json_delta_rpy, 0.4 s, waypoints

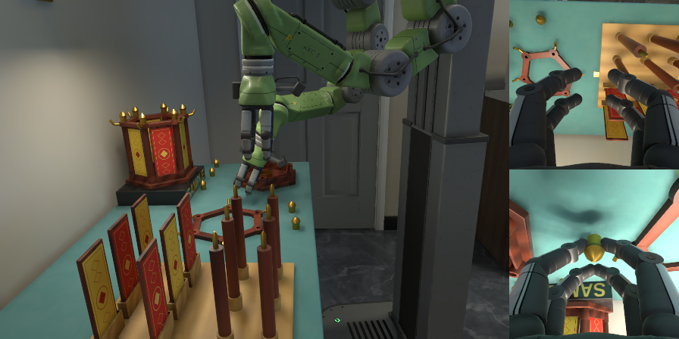R 452 -29 41, 39 -12 -91, 26 97 -2, 11, tips 18 -13 146, 18 14 146, -18 5 145, -18 -5 145. L 409 314 249, 5 -1 -100, 13 99 -1, 30, tips 18 24 146, 18 -23 147, -18 -23 147, -18 23 147. Base. Camera 422 1071 455, 0 -95 -31, -100 2 -6

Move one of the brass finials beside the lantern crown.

{"right": {"position": {"x": -4.6, "y": 7.3, "z": -18.5}, "rotation": {"roll": 0.1, "pitch": 0.6, "yaw": -0.4}, "grip": 0.00, "thumb": {"thumb_x": 0.0, "thumb_y": 22.9, "thumb_z": -12.0}, "index": {"index_x": 0.0, "index_y": -32.5, "index_z": -18.5}, "middle": {"middle_x": 0.0, "middle_y": -30.4, "middle_z": -20.4}, "ring": {"ring_x": 0.0, "ring_y": 30.4, "ring_z": -20.4}}, "left": {"position": {"x": 0.1, "y": -0.3, "z": 0.2}, "thumb": {"thumb_x": 0.0, "thumb_y": 0.1, "thumb_z": 0.0}, "index": {"index_x": 0.0, "index_y": -0.4, "index_z": 0.1}, "middle": {"middle_x": 0.0, "middle_y": -0.6, "middle_z": 0.3}, "ring": {"ring_x": 0.0, "ring_y": 0.5, "ring_z": 0.3}}}
